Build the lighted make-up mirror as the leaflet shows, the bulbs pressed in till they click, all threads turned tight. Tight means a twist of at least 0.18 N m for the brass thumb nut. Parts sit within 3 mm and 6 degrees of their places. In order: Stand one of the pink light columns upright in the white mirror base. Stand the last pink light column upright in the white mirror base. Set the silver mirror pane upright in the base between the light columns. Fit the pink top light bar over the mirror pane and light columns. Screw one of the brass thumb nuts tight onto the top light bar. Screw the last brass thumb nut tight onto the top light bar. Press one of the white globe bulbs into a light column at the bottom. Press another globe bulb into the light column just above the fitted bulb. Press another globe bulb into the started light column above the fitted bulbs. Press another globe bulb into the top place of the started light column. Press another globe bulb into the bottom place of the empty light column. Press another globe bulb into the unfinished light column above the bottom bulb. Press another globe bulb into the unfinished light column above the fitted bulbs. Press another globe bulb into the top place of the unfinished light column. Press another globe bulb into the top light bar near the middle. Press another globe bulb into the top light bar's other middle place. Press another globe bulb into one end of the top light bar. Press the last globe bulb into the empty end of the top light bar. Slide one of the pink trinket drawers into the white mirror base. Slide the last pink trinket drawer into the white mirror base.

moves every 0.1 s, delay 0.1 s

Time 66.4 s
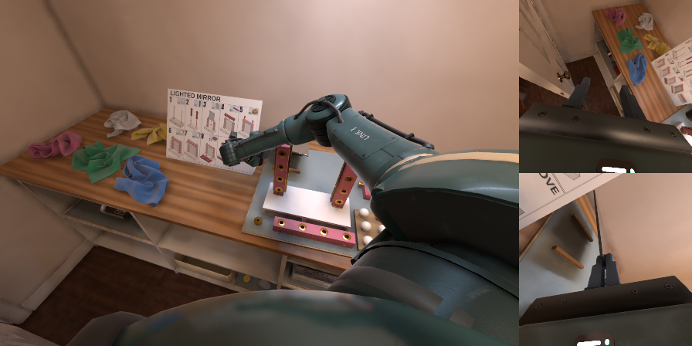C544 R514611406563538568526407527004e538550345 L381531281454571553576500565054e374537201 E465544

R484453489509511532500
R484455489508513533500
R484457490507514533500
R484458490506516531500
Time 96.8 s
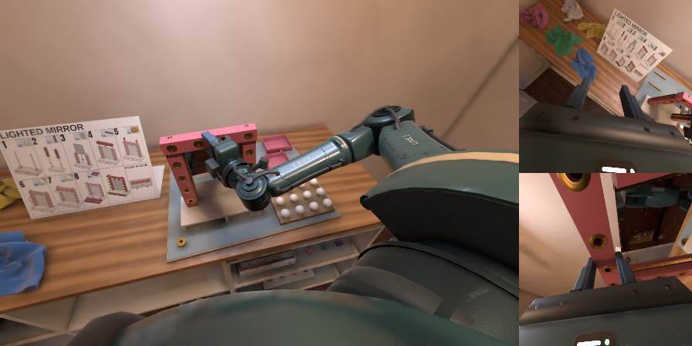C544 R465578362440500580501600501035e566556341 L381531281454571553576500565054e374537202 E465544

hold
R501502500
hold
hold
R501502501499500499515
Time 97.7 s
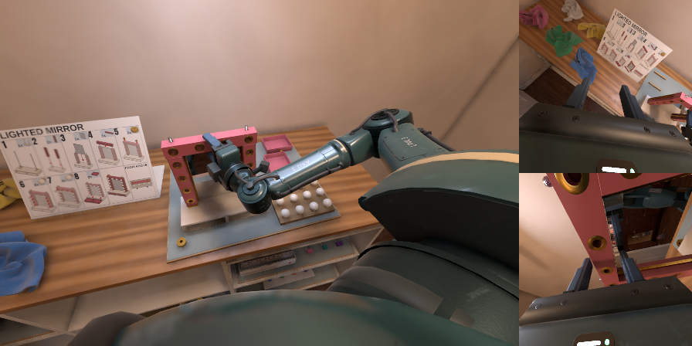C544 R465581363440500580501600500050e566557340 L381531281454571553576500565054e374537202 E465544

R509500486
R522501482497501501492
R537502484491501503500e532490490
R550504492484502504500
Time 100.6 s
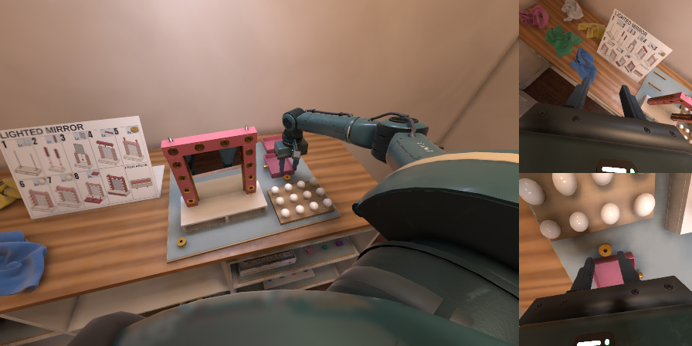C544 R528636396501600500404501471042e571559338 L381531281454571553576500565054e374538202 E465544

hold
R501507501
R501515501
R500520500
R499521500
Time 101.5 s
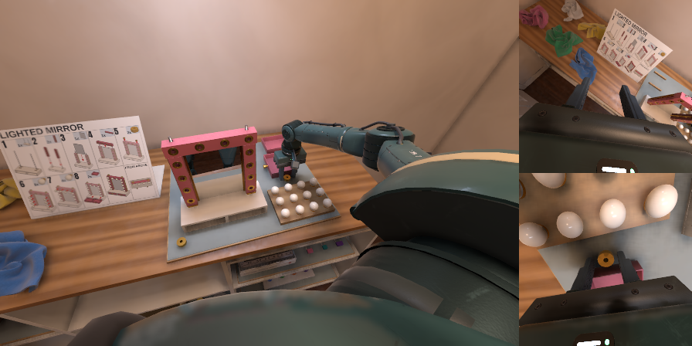C544 R528647396501600500404501472038e567564338 L381531281454571553576500565054e374538202 E465544

R500500500
hold
hold
R500498500
R500488500
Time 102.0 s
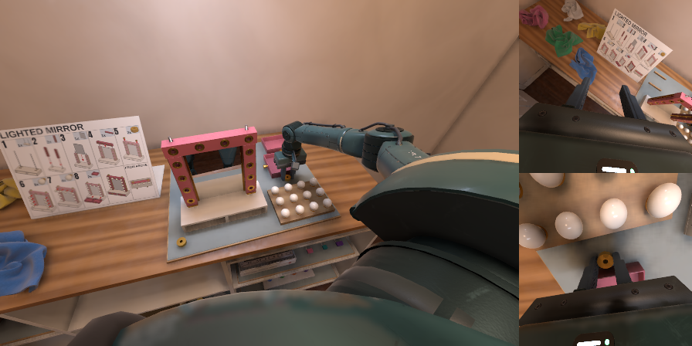C544 R528647396501600500404501472027e567565338 L381531281454571553576500565054e374538202 E465544

R500475498500498500500
R498463490500490501500
R496456480501481501500
R494455471502473501500e531475492
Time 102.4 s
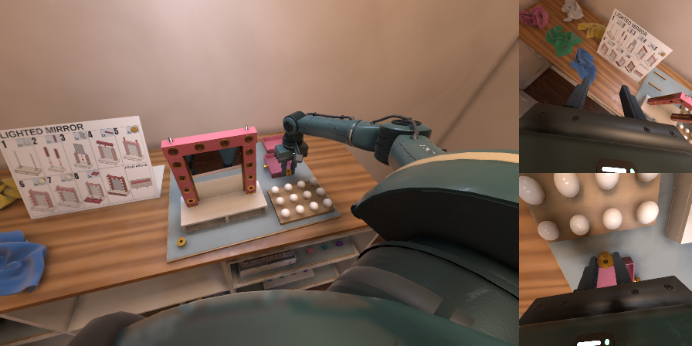C544 R528635393500600501408500462027e572560337 L381531281454571553576500565054e374538202 E465544

R493459465502467502500
R491461464501464502500
R490463466502463502500
R488464470503463501500
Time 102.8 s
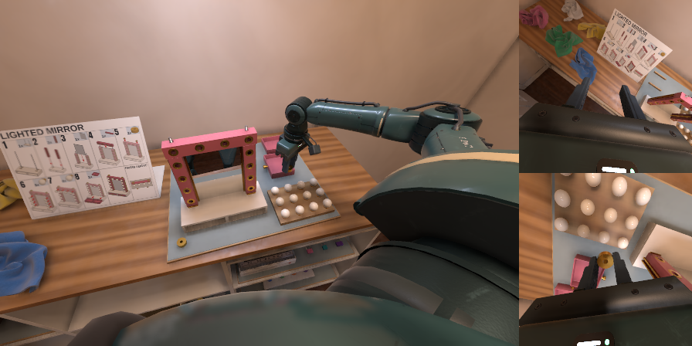C544 R524617379496600503437500422027e585551333 L381531281454571553576500565054e374538202 E465544

R488466473503463501500
R486467476503464501500
R484469478503464501500
R482470481504464501500
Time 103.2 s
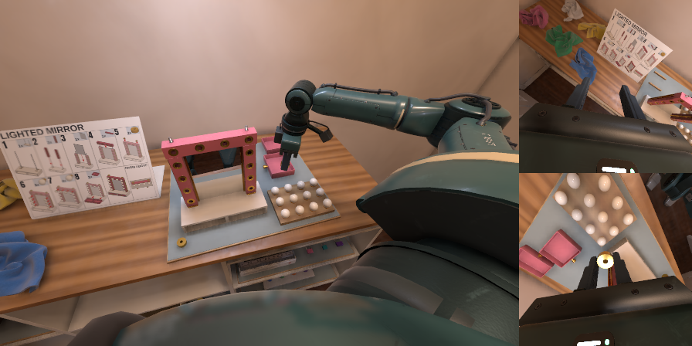C544 R519602367492600505487504401027e590547331 L381531281454571553576500565054e374538202 E465544

R481471483505464501500
R479472485506464500500
R476473487506464500500e486494510
R473475490506465500500
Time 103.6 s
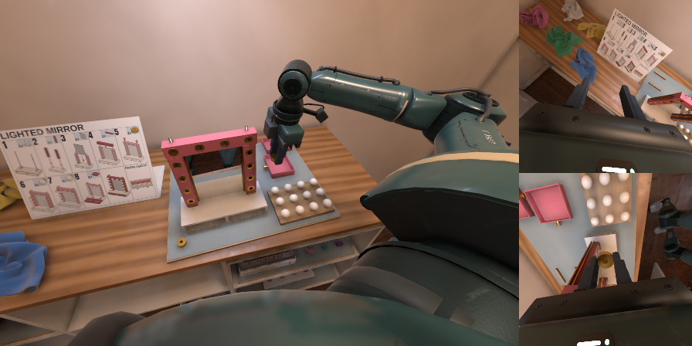C544 R510590360488599508541512410027e588545332 L381531281454571553576500565054e374538202 E465544

R471476492506465500500
R468476493507464499500
R466477495507465499500
R462478497508465499500
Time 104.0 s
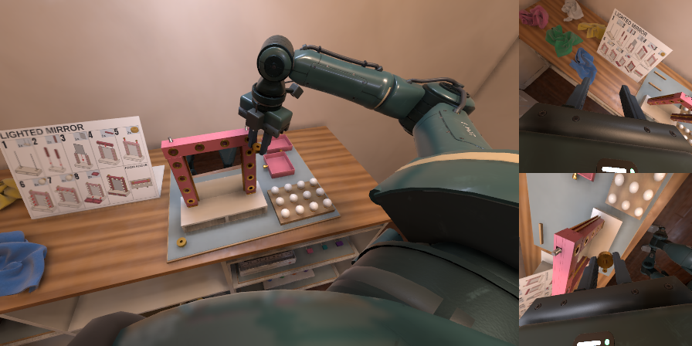C544 R498580357484598509577518439027e579543338 L381531281454571553576500565054e374538202 E465544

R459479499508465499500
R456480501508465499500
R453481502509465499500
R449482503510465499500e454488508
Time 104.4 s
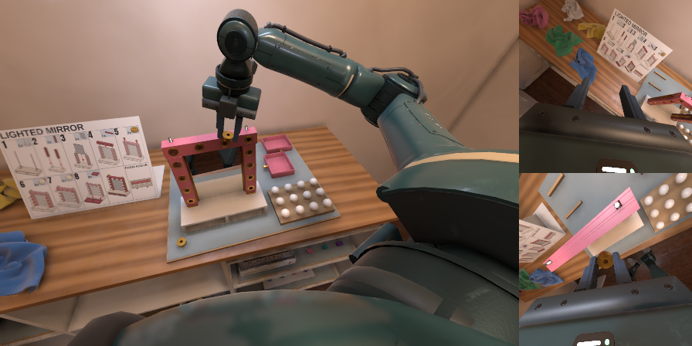C544 R478570356480597511598520497027e562541344 L381531281454571553576500565054e374538202 E465544

R445483504510465499500e450487505
R444484505509466499500e450487501 Le499499499
R447488505509469499500
R463502504507479499500
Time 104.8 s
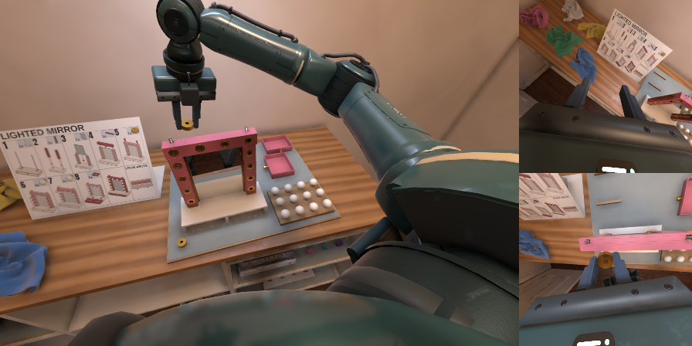C544 R454563358476596513586515548027e540537346 L381532281454571553576500565054e374538202 E465544

R480515502504488500500
R493514502
hold
R500500500
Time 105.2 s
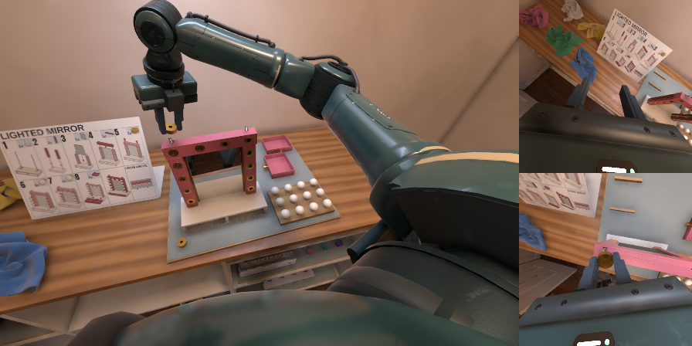C544 R446567358474596514577512562027e531537345 L381532281454571553576500565054e374538202 E465544

R500499499500500500500
hold
hold
hold
R498506501
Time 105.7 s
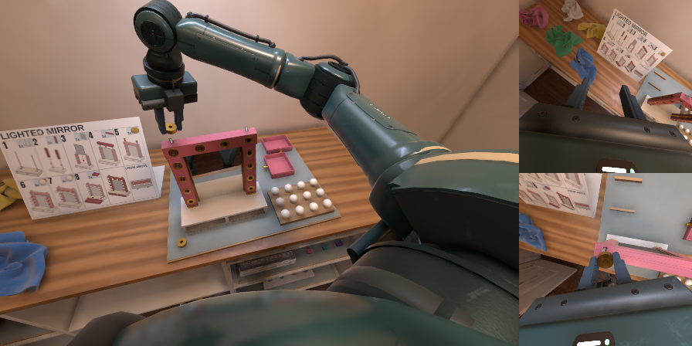C544 R446567358474596514577512562027e531537345 L381532281454571553576500565054e374538202 E465544

R495512501
R496513501
R498509500
R499506500
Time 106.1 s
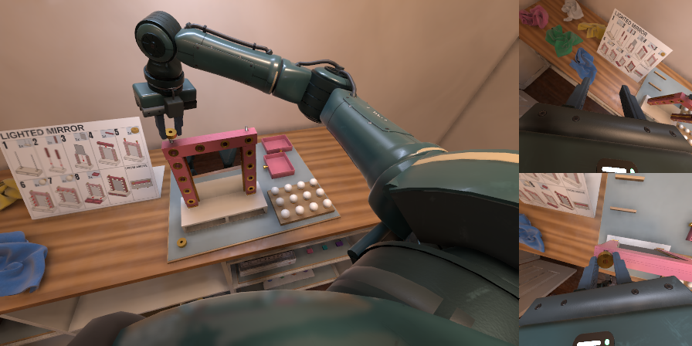C544 R445571359475596514577512562027e531539345 L381532281454571553576500565054e374538202 E465544

R499505500
R499504501
R498503501
R497503502
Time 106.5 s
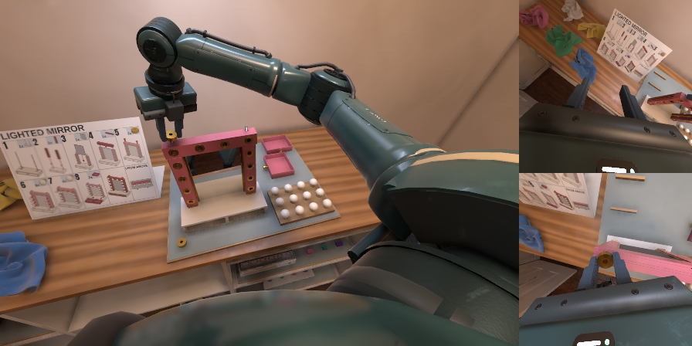C544 R444572359474596514577512562027e530540345 L381532281454571553576500565054e373538202 E465544

R496504503500500499500
R496504502498500495500
R497503502495500491500
R498501502494500489500
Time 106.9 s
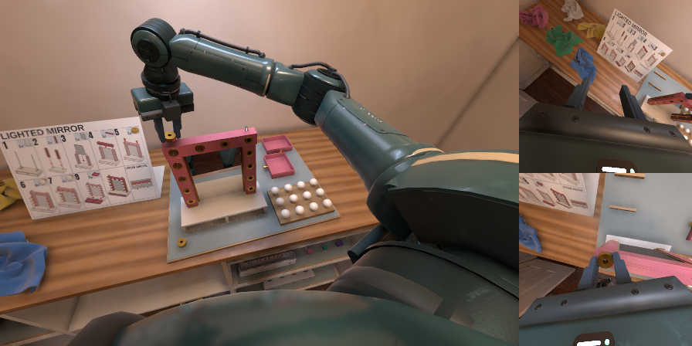C544 R443574359480597512578509562027e528540344 L381532281454571553576500565054e374538202 E465544

R498502501494500488500
R499502500494500488500
R500503500495500490500
R500503500497500495500
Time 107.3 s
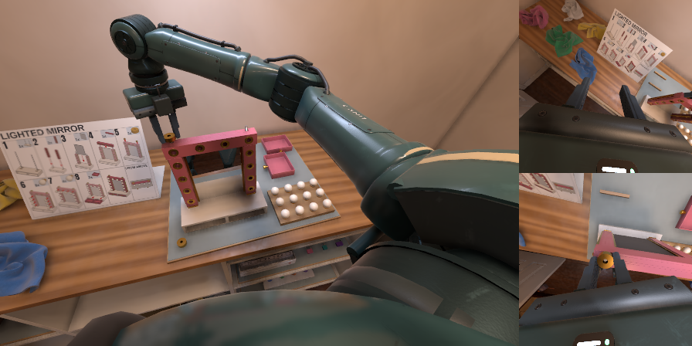C544 R443574360498600502579501562027e516536341 L381532281454571553576500565054e374538202 E465544

R501504500
hold
hold
R500503500499523499504
R500502500499546499500
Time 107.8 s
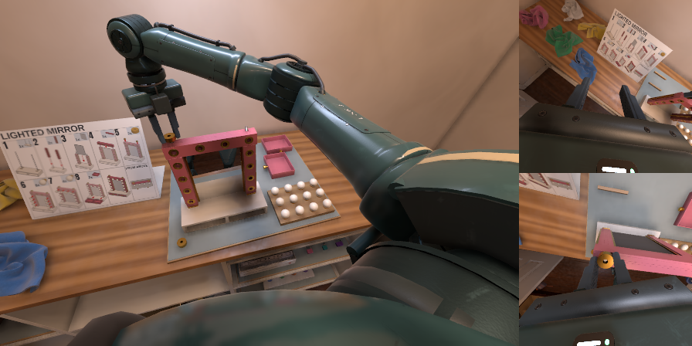C544 R443574360500600501579500562027e514536340 L381532281454571553576500565054e374538202 E465544

R500502500500554500500e500501500
R500502501500555500500
R500502501500555500500
R500502501500555500500
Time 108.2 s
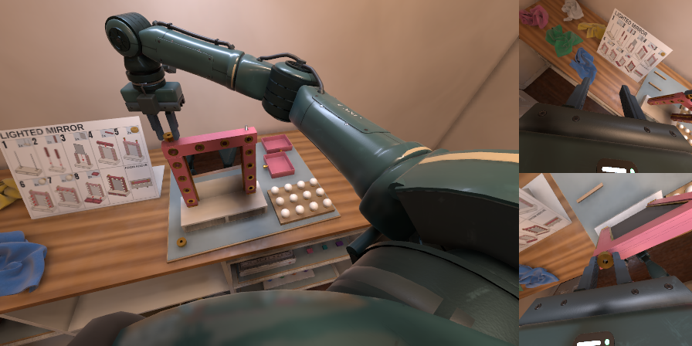C544 R443574360500600501600500492027e513535339 L381531281454571553576500565054e374538202 E465544

R500502501500555500500e500499500
R500502501500555500500
R500502501500555500500
R500502501500555500500
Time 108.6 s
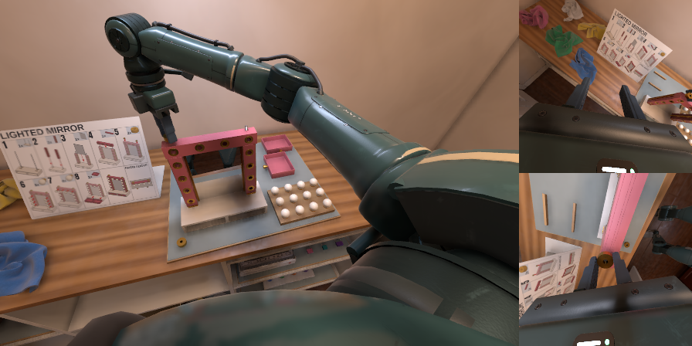C544 R443574360501600501562500422027e513536339 L381531281454571553576500565054e374538202 E465544

R500502501500555501500
R500502501500555501500
R500502501500555500500e501502500
R501502501500555500500
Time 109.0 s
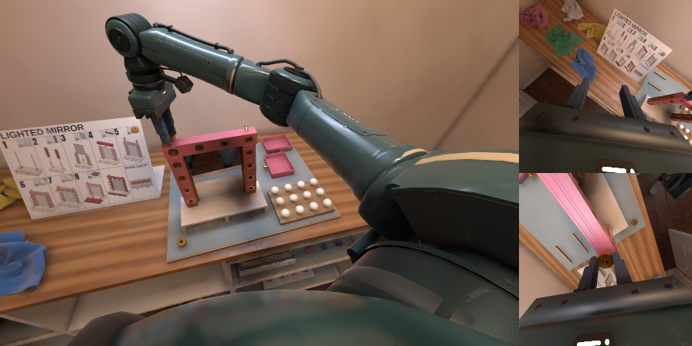C544 R443574360500600501485501401027e512538339 L381531281454571553576500565054e374538202 E465544

R501502501500554500500
R501502501500555500500
R501502501500555500500e501501501
R501502501500555500500 Le500499499
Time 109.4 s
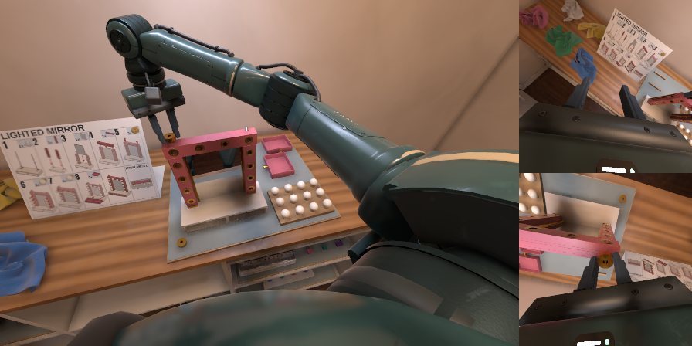C544 R443574360501600501417501444027e512539339 L381532281454571553576500565054e374538202 E465544

R501502501500555500500
R501502501500555500500
R501502501500555501500
R501502500500555501500e503499502
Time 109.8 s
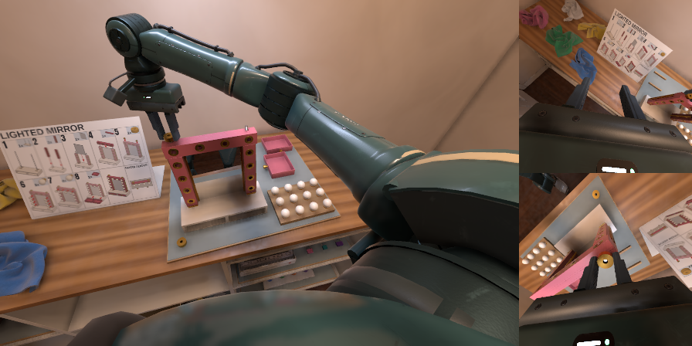C544 R443574360501600500403501523027e512539339 L381531281454571553576500565054e374537202 E465544

R501502500500555500500
R501502500500555500500
R501502500500554500500e500501501
R500502500500550500510
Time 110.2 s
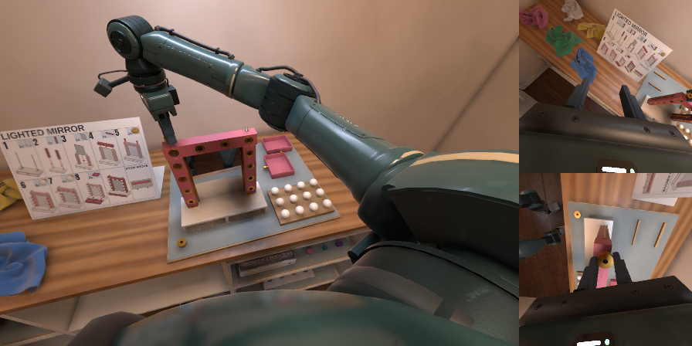C544 R443575360501600501451500587027e512540339 L381532281454571553576500565054e374538201 E465544

R500501500500526500500
R500498500500497500500
R500498500500469500500
R500499500500451500500
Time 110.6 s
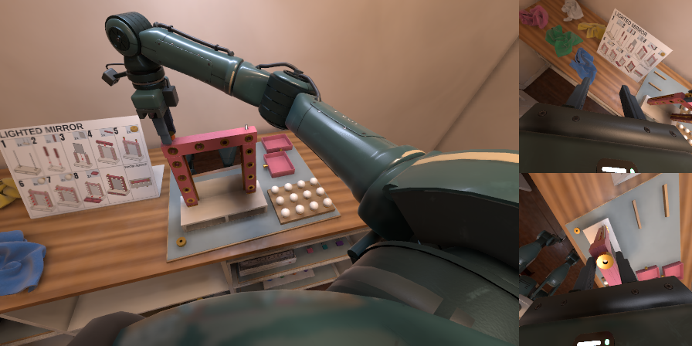C544 R443573360501600500487500599037e512539339 L381530281454571553576500565054e374537202 E465544

R500500500500444500500
R500500500500442500500e502496501
R500500500500441500500
R500500500500441500500
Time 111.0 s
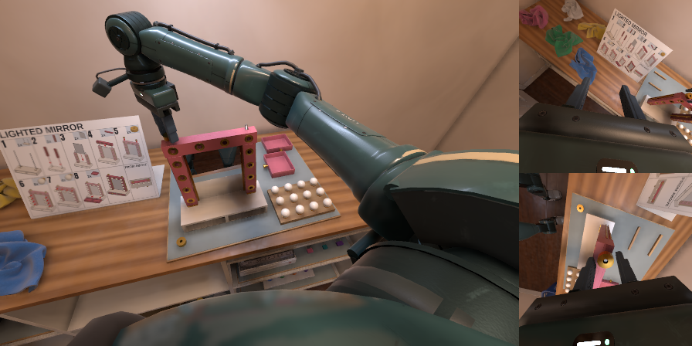C544 R443574360501600500420500560037e512538339 L381531281454571553576500565054e374537202 E465544

R500500501500442500500
R500500501500442500500e501496500
R500500500500442500500
R500500500500442500500
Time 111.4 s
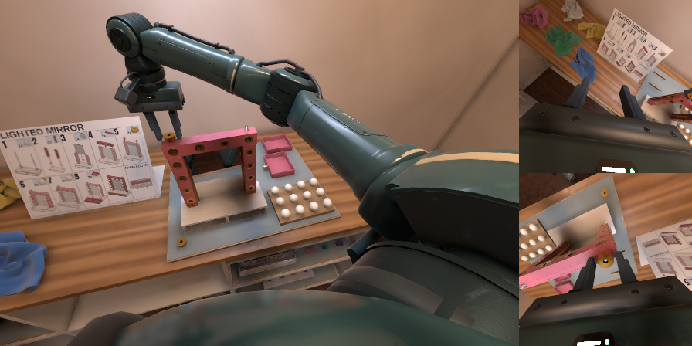C544 R443574360500600500403501476037e513537339 L381531281454571553576500565054e374537202 E465544

R500500500500442500500
R500500500500441500500e501495500 Le499500500
R500500500500441500500
R500500500500442500500
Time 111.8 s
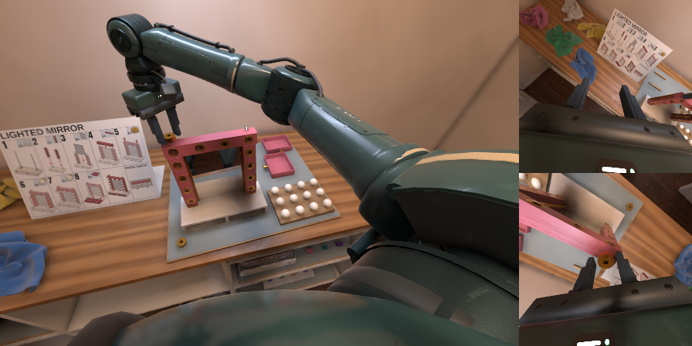C544 R443574360500600500457500410037e513536339 L381531281454571553576500565054e374537202 E465544

R500500500500442500500
R500500500501441500500
R500500500501441500500e499495501
R500500500500442499500
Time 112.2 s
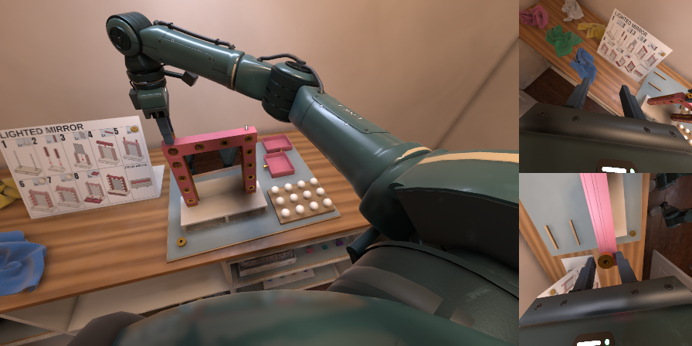C544 R443573360500600500542500409037e513535339 L381531281454571553576500565054e374537202 E465544

R500500500500442500500
R500501500500442500500
R500500500500442500500
R500499499500441500500e501496500
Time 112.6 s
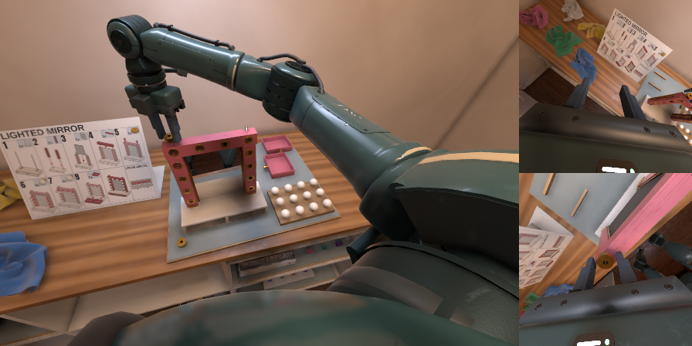C544 R443575360501600500597499475037e513535339 L381532281454571553576500565054e374537201 E465544

R500500500500441500500
R500500501500442500485
R500500500500442500500
R500500499500446500500e502498500
